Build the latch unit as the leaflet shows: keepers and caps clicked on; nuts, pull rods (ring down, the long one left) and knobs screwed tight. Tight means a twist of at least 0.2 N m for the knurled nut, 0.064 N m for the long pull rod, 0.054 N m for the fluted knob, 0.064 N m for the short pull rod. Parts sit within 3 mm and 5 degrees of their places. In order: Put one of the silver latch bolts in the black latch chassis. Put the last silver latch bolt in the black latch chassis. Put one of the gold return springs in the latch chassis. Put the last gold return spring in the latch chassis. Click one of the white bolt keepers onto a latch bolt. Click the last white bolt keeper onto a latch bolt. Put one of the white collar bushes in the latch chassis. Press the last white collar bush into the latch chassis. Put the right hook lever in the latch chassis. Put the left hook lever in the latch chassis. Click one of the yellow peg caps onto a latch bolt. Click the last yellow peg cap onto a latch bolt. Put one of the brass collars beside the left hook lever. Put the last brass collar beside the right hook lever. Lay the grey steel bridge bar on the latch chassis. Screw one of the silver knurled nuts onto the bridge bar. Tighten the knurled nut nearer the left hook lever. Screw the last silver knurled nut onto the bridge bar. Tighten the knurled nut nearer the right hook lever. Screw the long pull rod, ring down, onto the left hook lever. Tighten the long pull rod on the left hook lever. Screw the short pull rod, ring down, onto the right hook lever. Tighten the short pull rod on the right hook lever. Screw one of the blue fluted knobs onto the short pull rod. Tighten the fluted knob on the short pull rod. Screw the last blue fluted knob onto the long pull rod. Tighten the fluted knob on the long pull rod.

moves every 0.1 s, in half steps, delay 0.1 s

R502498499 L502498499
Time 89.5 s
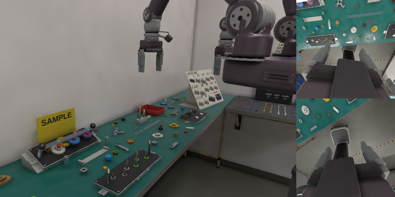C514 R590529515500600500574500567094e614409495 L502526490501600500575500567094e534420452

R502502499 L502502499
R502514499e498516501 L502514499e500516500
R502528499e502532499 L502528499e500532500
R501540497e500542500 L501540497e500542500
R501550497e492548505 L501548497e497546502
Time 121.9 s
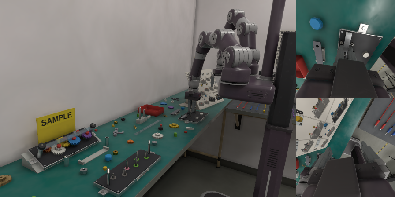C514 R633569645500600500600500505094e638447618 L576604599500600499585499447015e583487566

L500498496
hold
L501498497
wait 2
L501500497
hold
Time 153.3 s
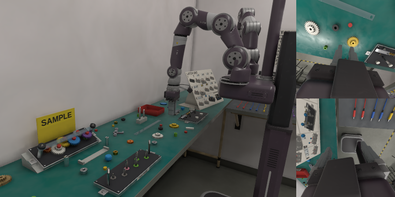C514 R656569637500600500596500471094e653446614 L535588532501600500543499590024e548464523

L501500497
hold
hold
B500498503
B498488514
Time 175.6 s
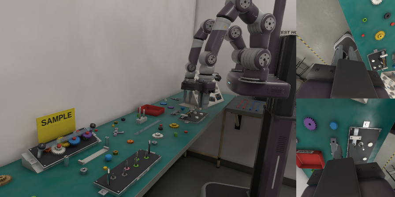C514 R566589608498600501597502475025e592466608 L567569497500600500462500593020e596449506

R415502586505454504500
R415502586505452504500
R415502586505452504500
R416504588507454503500
R426504596507452503500
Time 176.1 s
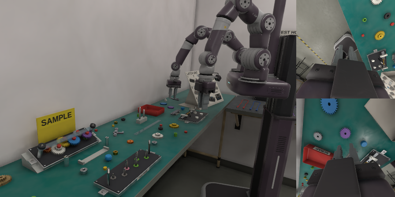C514 R542590631495600502598505519025e585476622 L567569497500600500462500593020e596449506

R443504604507452503500
R472504611507454503500
R500506617507454503500
R523506616507452503500
R538506614508452505500
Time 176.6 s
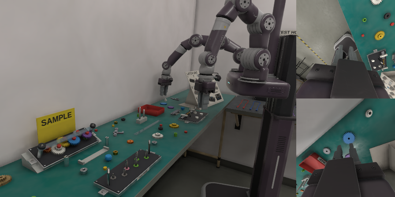C514 R531591659493600504581503559025e583488637 L567569497500600500462500593020e597449506

R540512603508456502500
R537518590507462500500
R526524562506474501500
R514528529503486501500
R505520508503494501500
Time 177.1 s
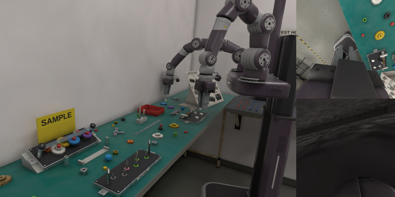C514 R539595684489599506554501584025e589493651 L567569498500600500462500593020e597449506

hold
hold
hold
hold
hold
hold
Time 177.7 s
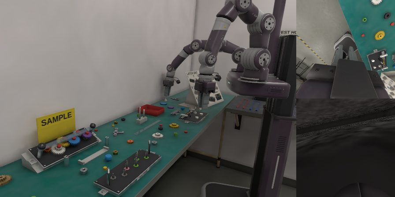C514 R540598686489599507552500586025e589495652 L567569497500600500462500593020e597449506

R502498496
hold
hold
R502518499
R502536499
R502538499
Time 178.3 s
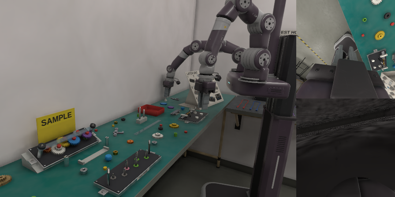C514 R540601685489599507552500586025e589496652 L567569497500600500462500593020e596449506

R502528499
R502514499
R502504499
hold
hold
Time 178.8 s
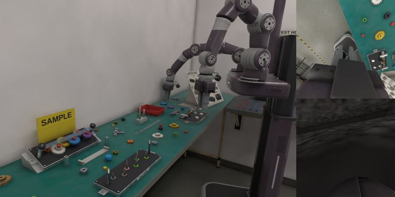C514 R540607685489599507552500586025e588502652 L567569497500600500462500593020e597449506

R502496499500500500494
hold
R502498499500500500494
hold
R502498499500500500495
hold
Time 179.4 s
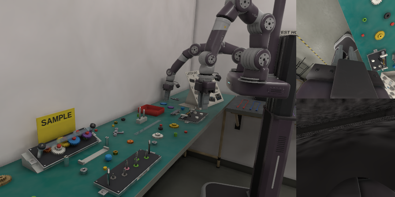C514 R540606685489599507552500586015e588502652 L567569497500600500462500593020e597449506

R500498500500500500496
hold
R502492499
R502458499
R497424492
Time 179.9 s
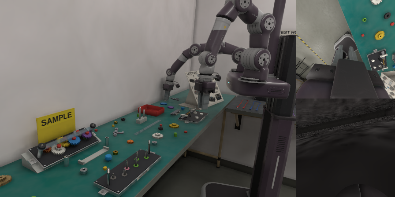C514 R540606685489599507552500586012e588502652 L567569497500600500462500593020e596449506

R477422460
R454442422
R444464396
R450478387
R475484380
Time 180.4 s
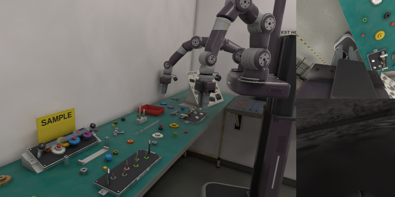C514 R531590671489599507552500585012e585489642 L567569497500600500462500593020e596449506

R503484376498498501500
R534488380500486500500
R555490383499472498500
R564492385497452499500
R566494388497434499500
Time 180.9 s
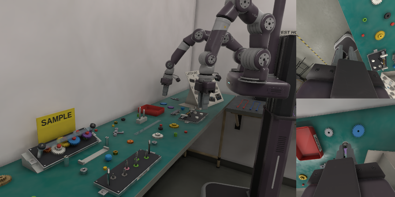C514 R533587639488599507543499590012e584477624 L567569497500600500462500593020e597449506

R568494387499424498500
R568494387498422497500
R568494387498422497500
R568494387499422498500
R570494388497422499500
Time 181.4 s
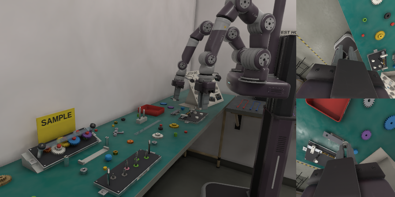C514 R550586608487599498477499597012e590467609 L567569497500600500462500593020e596449506

R570494391497424499500
R562498398497428499500
R554504410499436498500
R537514440499454498500
R521518470497474499500 L501498502
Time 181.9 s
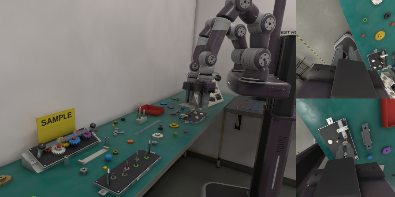C514 R567586580491599491421499562012e598465592 L567569497500600500462500593020e596449506

R510512489497488499500
hold
hold
hold
hold
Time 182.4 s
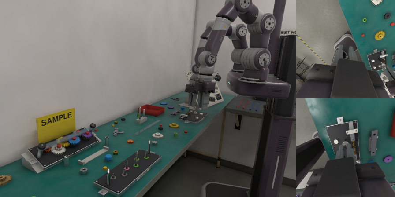C514 R570588575493599489414500552012e599467590 L567569497500600500462500593020e596449506

hold
hold
R502500503
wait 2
R503498501
hold
R503500501
R501504502
R501506502
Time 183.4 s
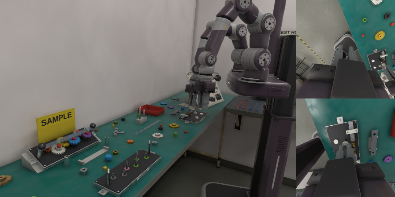C514 R570589576493599489414500552012e599468590 L567569497500600500462500593020e596449506

R501506502
R503504501
R504504502
hold
R501502502
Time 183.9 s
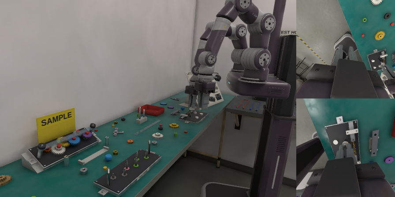C514 R570590576493599489414500552012e599469590 L566569497500600500462500593020e596449506

R501504502
R503508501
R503510501
R503510501
R501510502
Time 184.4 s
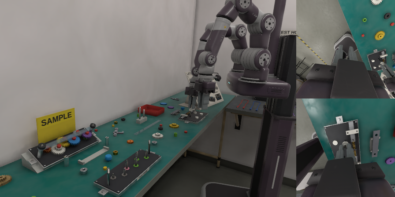C514 R570593576493599489415500552012e598471590 L567569497500600500462500593020e596449506

R501508502
R503506501
R503504501
hold
R501504502
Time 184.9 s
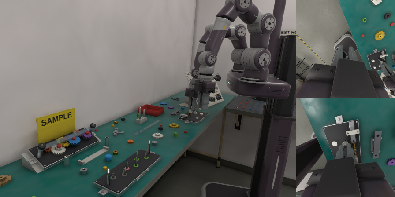C514 R570595576493599489415500552012e597473590 L567569497500600500462500593020e596449506

R501506502
R503508501
R503510501
R503510501
R501510502
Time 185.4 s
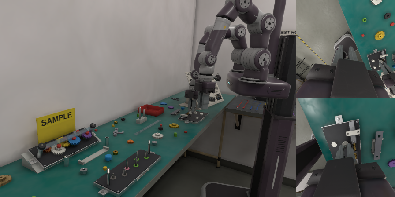C514 R570597576493599489414500552012e597475590 L567569497500600500462500593020e596449506

R501510502
R504510502
R503508501
R503508501501500502500
R501510502501500502490
